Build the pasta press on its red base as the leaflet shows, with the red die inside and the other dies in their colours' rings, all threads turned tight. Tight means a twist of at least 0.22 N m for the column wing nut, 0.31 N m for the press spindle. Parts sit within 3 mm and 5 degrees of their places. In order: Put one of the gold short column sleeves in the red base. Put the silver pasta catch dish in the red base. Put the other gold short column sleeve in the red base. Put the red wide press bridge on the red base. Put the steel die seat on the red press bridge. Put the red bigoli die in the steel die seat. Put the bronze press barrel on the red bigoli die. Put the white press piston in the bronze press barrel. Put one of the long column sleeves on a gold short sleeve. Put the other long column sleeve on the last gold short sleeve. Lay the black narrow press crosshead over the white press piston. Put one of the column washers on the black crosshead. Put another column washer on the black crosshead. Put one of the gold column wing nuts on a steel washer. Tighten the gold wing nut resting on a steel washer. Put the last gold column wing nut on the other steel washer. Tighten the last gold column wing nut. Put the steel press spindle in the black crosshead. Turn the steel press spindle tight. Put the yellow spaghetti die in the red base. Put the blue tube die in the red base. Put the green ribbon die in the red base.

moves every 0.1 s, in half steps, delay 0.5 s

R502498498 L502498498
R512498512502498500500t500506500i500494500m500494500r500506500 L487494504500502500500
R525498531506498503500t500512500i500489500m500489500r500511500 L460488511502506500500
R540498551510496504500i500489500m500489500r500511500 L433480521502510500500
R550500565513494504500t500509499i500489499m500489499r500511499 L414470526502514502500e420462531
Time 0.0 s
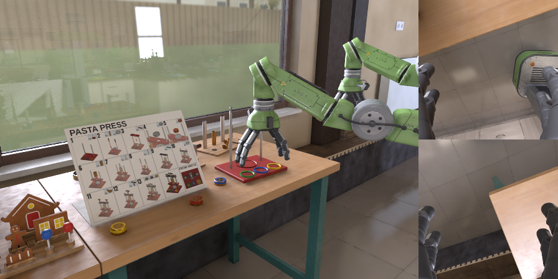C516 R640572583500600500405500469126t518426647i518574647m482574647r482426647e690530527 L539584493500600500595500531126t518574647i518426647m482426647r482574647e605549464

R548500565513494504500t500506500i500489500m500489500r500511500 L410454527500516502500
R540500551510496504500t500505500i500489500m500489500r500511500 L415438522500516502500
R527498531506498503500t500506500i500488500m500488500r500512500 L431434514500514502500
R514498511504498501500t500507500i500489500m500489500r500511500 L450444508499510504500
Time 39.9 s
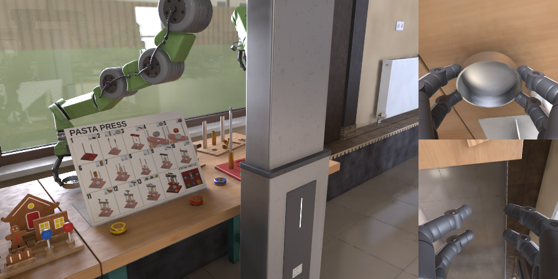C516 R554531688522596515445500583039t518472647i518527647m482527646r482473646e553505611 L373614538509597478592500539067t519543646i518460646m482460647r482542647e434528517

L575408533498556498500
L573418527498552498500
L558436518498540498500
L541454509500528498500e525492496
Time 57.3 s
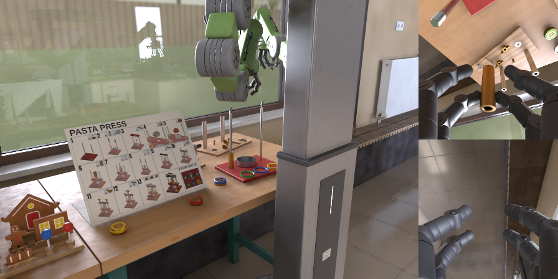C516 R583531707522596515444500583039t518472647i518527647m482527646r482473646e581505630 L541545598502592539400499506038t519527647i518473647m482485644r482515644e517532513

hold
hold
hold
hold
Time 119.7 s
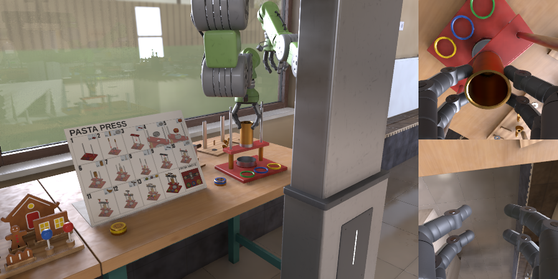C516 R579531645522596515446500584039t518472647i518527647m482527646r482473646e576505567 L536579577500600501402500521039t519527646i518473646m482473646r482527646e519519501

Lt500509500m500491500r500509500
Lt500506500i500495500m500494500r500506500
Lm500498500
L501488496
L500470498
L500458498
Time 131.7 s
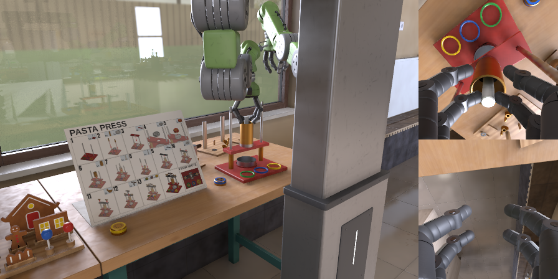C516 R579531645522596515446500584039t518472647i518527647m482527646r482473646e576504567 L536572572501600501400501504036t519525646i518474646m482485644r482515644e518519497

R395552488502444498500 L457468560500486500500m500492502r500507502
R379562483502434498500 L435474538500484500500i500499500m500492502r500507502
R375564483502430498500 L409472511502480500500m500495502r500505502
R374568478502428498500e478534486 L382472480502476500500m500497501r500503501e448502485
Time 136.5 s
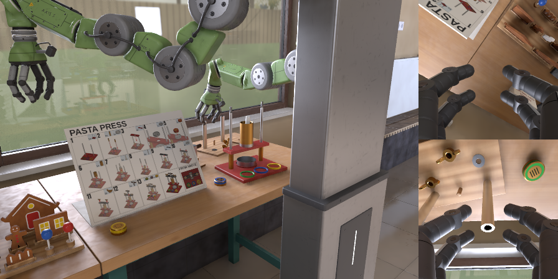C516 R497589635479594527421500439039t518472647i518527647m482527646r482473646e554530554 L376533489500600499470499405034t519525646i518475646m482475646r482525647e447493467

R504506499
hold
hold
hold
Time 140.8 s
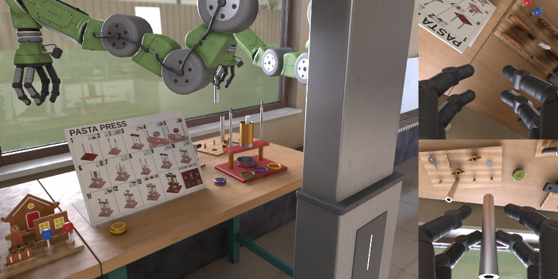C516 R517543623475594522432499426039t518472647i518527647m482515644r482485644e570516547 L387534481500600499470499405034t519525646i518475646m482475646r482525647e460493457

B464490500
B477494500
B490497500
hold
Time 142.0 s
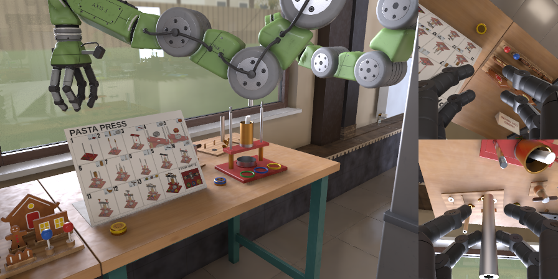C516 R548543601475594522432499427039t518472647i518527647m482515644r482485644e599516525 L417534459500600499469499405034t519525646i518475646m482475646r482525647e489493435

R502498498
R509482485502500502500
R518462469505500505500
R527448452
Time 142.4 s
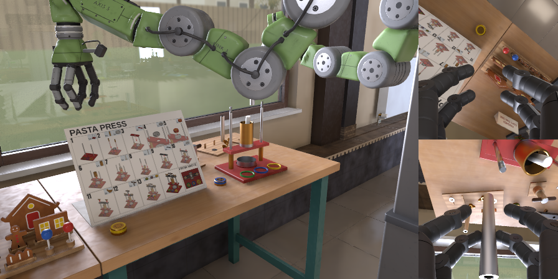C516 R549542600475594523432499427039t518472647i518527647m482515644r482485644e600516525 L419533458500600500469500405034t519525646i518475646m482475646r482525647e489493435

R532446443502498502500
R531456449500498500500
R526474458496498497500
R519496473495500495500
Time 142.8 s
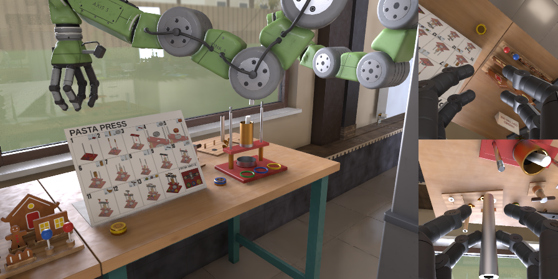C516 R550539598473593524432499427039t518472647i518527647m482515644r482485644e601516523 L418533458500600499469499405034t519525646i518475646m482475646r482525647e489493435

R513508484497500495500
R510510491
hold
R505500497498500500500
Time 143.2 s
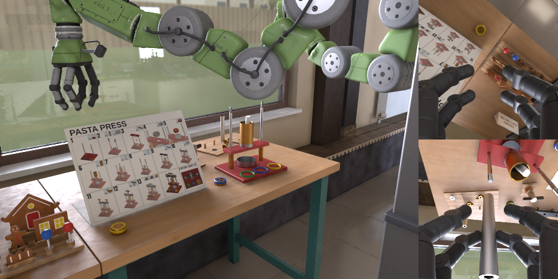C516 R555531588472593525433500426039t518472647i518527647m482515644r482485644e604515516 L418533458500600500469500405034t519525646i518475646m482475646r482525647e489493435

hold
hold
hold
hold
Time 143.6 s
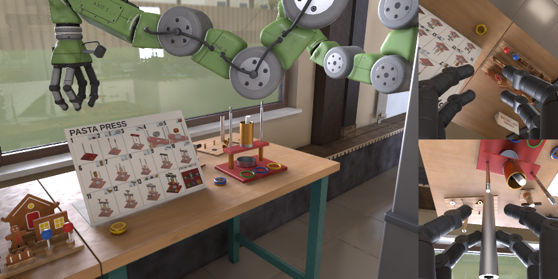C516 R557532586474594523433500426039t518472647i518527647m482515644r482485644e605516514 L418533458500600499469499405034t519525646i518475646m482475646r482525647e489493435

hold
R504500501
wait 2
R504498499
hold
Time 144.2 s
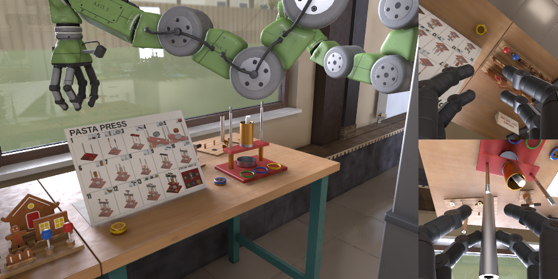C516 R557532585475594523433500426039t518472647i518527647m482515644r482485644e605515515 L418533458500600499469499405034t519525646i518475646m482475646r482525647e489493435

R504502499
R505508497502500498500
R505514497
R503516496
R502516498
R504516499 L504498499
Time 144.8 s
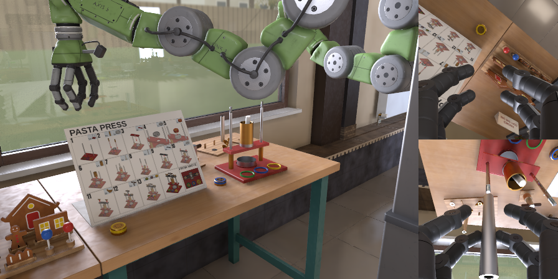C516 R557533586475594523433500426039t518472647i518527647m482515644r482485644e605515515 L418533458500600499469499405034t519525646i518475646m482475646r482525647e489493435

R504514499
hold
hold
hold
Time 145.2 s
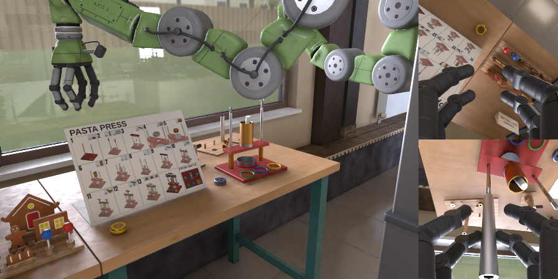C516 R557536585475594524433501426039t518472647i518527647m482515644r482485644e605518514 L418533458500600499469499405034t519525646i518475646m482475646r482525647e489493435

hold
hold
R504496499
hold
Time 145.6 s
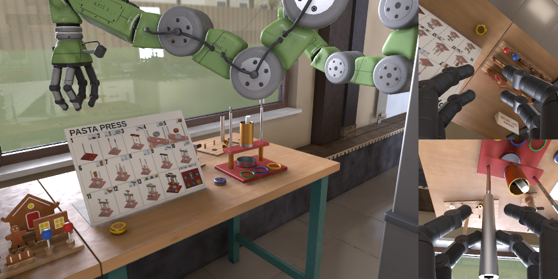C516 R557538585475594524433501426039t518472647i518527647m482515644r482485644e606519513 L418533458500600499469499405034t519525646i518475646m482475646r482525647e489493435

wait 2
R502524498
R502552498
R504572499
R504578499
R504582499
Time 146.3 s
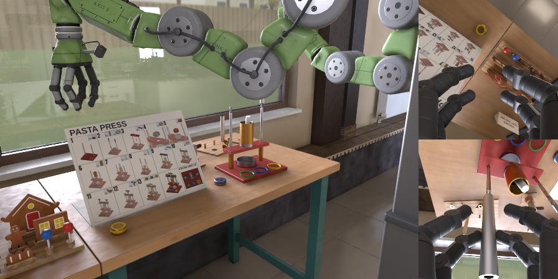C516 R557538585475594524433501426039t518472647i518527647m482515644r482485644e606519513 L418533458500600499469499405034t519525646i518475646m482475646r482525647e489493435

R504584499
R504580499
R504580499e509532485
R504574499e509524483
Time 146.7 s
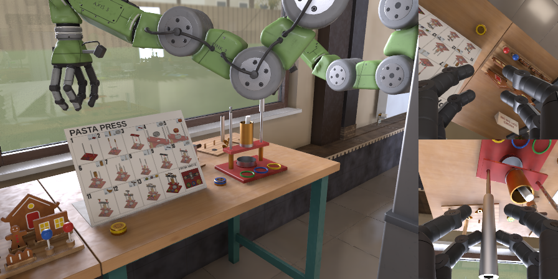C516 R557551585476594523433501426039t518472647i518527647m482515644r482485644e607527511 L418533458500600499469499405034t519525646i518475646m482475646r482525647e489493435

R505566497e507520485
R505548497e504518490
R504532499e501514496
R504514499
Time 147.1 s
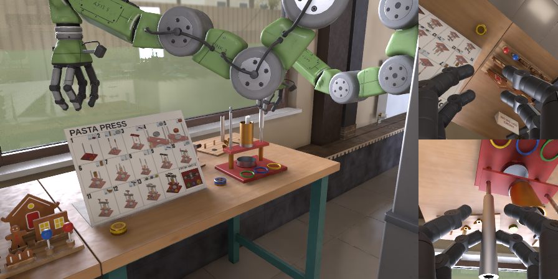C516 R557568585476594523433501426039t518472647i518527647m482515644r482485644e609535508 L418533458500600499469499405034t519525646i518475646m482475646r482525647e489493435

hold
hold
hold
Rm500491497r500509497
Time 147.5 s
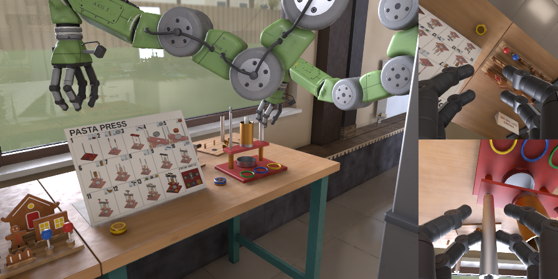C516 R557579585475594523433501426039t518472647i518527647m482515644r482485644e610539505 L418533458500600499469499405034t519525646i518475646m482475646r482525647e489493435

R507498497m500499500r500501500
R519488485t500499500i500501500m500501500r500499500
R535476472t500498500i500502500m500501500r500498500
R547468465t500499500i500501500
R551468474500504500500t500501500i500499500m500508501r500492501
R554470505500510500500m500509501r500491501
R556474542500516500500m500509502r500491502
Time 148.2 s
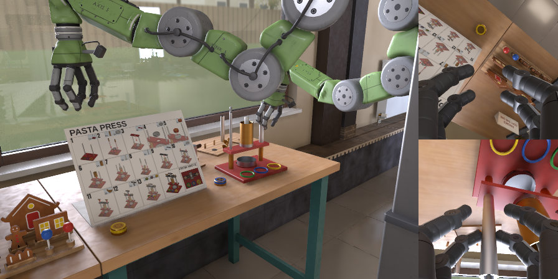C516 R558579585475594524433501426039t518472647i518527647m482516645r482484645e611539504 L418533458500600499469499405034t519525646i518475646m482475646r482525647e489493435

R554478574498520500500
R548480589498522498500m500503501
R525482592500522498500
R497486587502522500500r500499500
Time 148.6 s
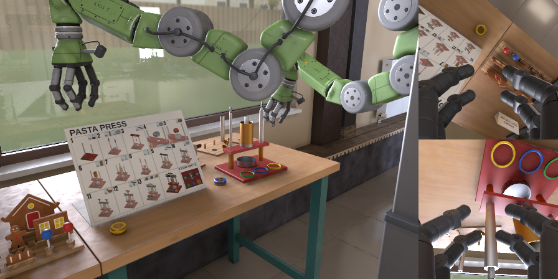C516 R567573579476594525431501427040t518472647i518528647m482519645r482481645e616539499 L418533458500600500469500405034t519525646i518475646m482475646r482525647e489493435

R460490578502522500500
R430494567502524500500
R407494545502524500500
R395496521502524500500
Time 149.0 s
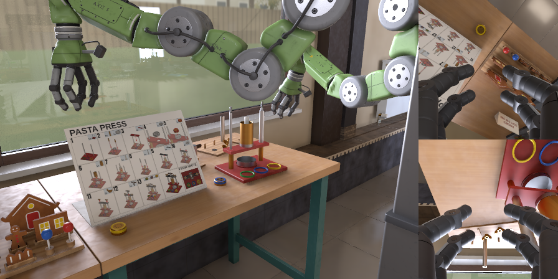C516 R576569594480594527422501438039t518473647i518527647m482526647r482474647e614535511 L418533458500600499469499405034t519525646i518475646m482475646r482525647e489493435

R391496500502524500500
R395496484502522500500
R416494482502518502500
R442494486502514502500
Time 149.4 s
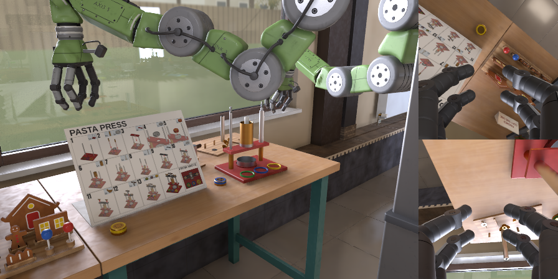C516 R567568610485594529413501451039t518473647i518527647m482526647r482473647e605528524 L418533458500600499469499405034t519525646i518475646m482475646r482525647e489493435

R471498491
hold
hold
R504498501
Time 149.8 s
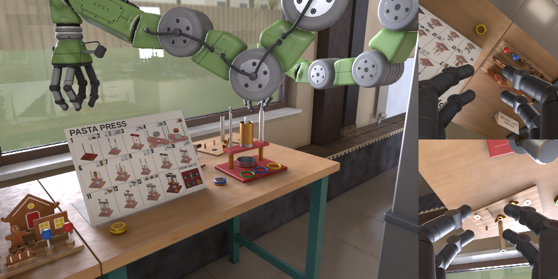C516 R546567611490594532406502466039t518473647i518527647m482526647r482473647e593523527 L418533458500600499469499405034t519525646i518475646m482475646r482525647e489493435

hold
B504499500
B511496500
B521493500
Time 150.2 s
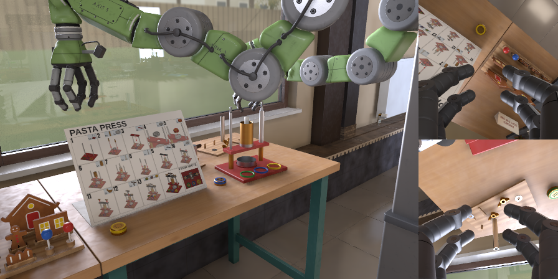C516 R540567609491594533405501470039t518473647i518527647m482527647r482473647e591523527 L418533458500600499469499405034t519525646i518475646m482475646r482525647e489493435

B529490500
B536488499
B541486499
B546484499
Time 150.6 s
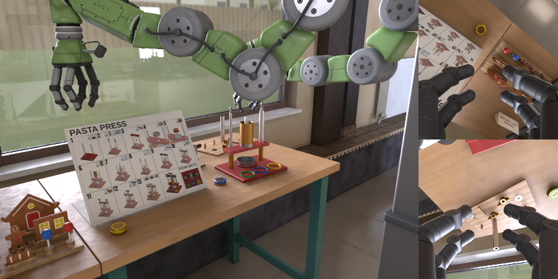C516 R540566610491594533405501470039t518473647i518527647m482527647r482473647e590522529 L418533458500600500469500405034t519525646i518475646m482475646r482525647e488493437

B549483500
B550483500
B549484499
B547484499
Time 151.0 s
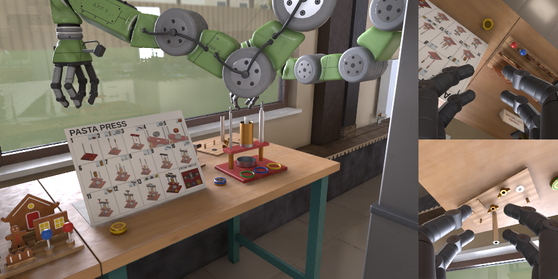C516 R536567623491594533405501470039t518473647i518527647m482527647r482473647e585522543 L414533471500600500469500405034t519525646i518475646m482475646r482525647e483493451

B544485499
B540487500
B533489500
B526492500
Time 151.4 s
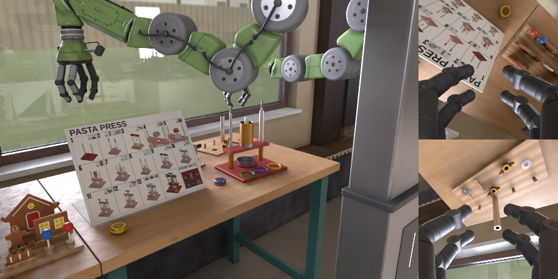C516 R529567643491594533405501470039t518473647i518527647m482527647r482473647e579522563 L407533492500600499469499405034t519525646i518475646m482475646r482525647e477493471

B517494499
B509497500
hold
hold
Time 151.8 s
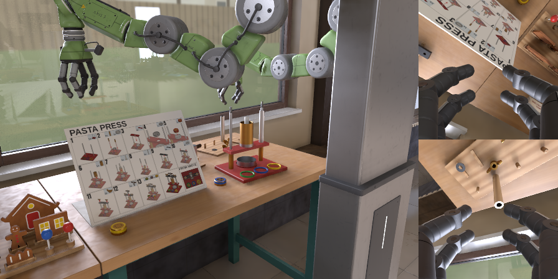C516 R524567661491594533405501470039t518473647i518527647m482527647r482473647e574523579 L401533510500600499469499405034t519525646i518475646m482475646r482525647e472493488

hold
hold
hold
hold
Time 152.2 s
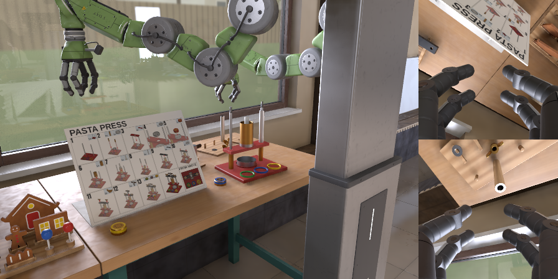C516 R522567667491594533405501470039t518473647i518527647m482527647r482473647e572523584 L399533517500600499469499405034t519525646i518475646m482475646r482525647e470493493

hold
hold
hold
R498506489500512500500
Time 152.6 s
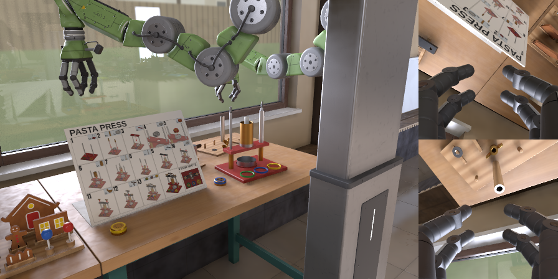C516 R522566666491594533405501470039t518473647i518527647m482527647r482473647e572522584 L399533515500600500469500405034t519525646i518475646m482475646r482525647e470493493

R491518484500524500500
R482532477500538500500
R476538474502546502500
R480542476502548502500
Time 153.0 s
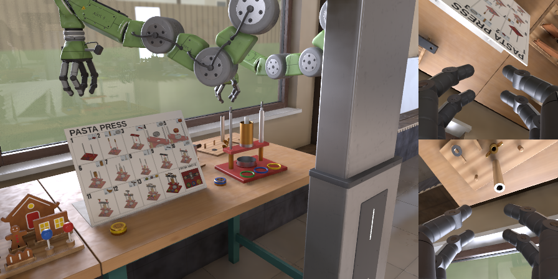C516 R522567667491594533405501470039t518473647i518527647m482527647r482473647e572523584 L399533516500600499469499405034t519525646i518475646m482475646r482525647e470493493

R487538480502544502500
R494530487500534500500
R501524494500524500500
hold
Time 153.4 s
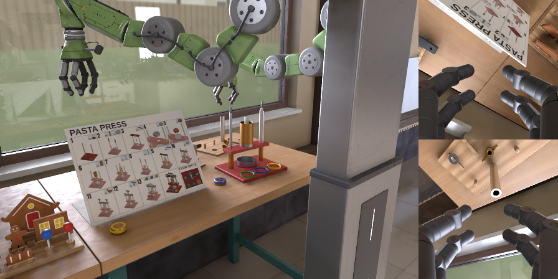C516 R519571664497594534401501490039t518473647i518527647m482527647r482473647e568524582 L399533516500600499469499405034t519525646i518475646m482475646r482525647e470493493

hold
hold
hold
R502520500500502502500
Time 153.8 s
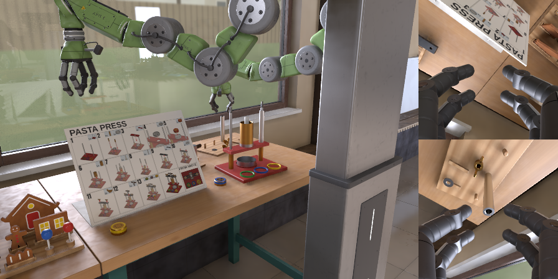C516 R516579660507594534402501518039t518473647i518527647m482527647r482473647e564524582 L399533516500600499469499405034t519525646i518475646m482475646r482525647e470493493

R502544502
R502558502 L504498501
R502556502
R504560499
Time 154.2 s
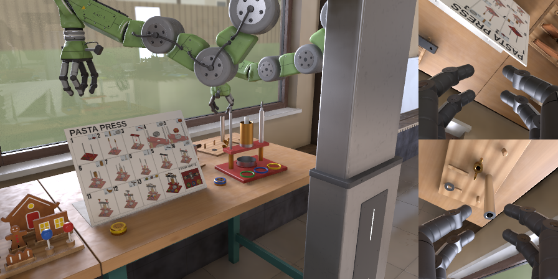C516 R516580660507594534402500521039t518473647i518527647m482527647r482473647e564524582 L399533516500600499469499405034t519525646i518475646m482475646r482525647e470493493

R504558499
R505548497
R502534498
R502518498
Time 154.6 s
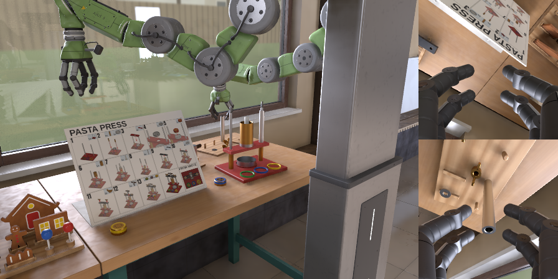C516 R516590661507594534402500522039t518473647i518527647m482527647r482473647e563526583 L399533516500600499469499405034t519525646i518475646m482475646r482525647e470493493

R502504498
hold
hold
Rm500491500r500509500
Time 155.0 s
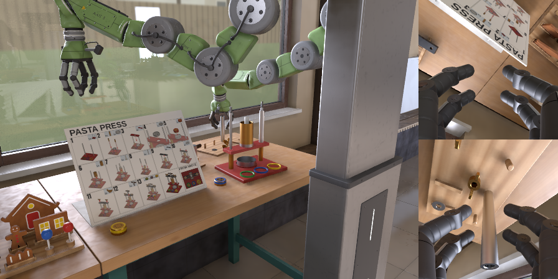C516 R516601661507594534402500522039t518473647i518527647m482527647r482473647e563527583 L399533516500600499469499405034t519525646i518475646m482475646r482525647e470493493

R504498499498500500500m500484496r500517496
Rm500482495r500518495
Rm500483494r500517494
Rm500483493r500517493
hold
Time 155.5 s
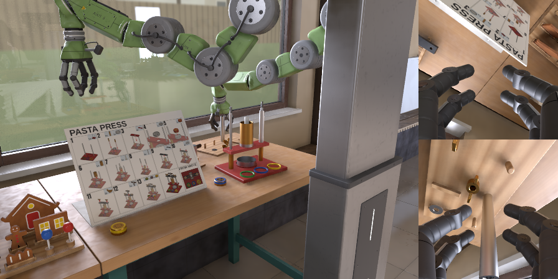C516 R516602661507594534402500521039t518473647i518527647m482526647r482473647e563527583 L399533516500600499469499405034t519525646i518475646m482475646r482525647e470493493

Rm500484493
Rr500516493
hold
hold
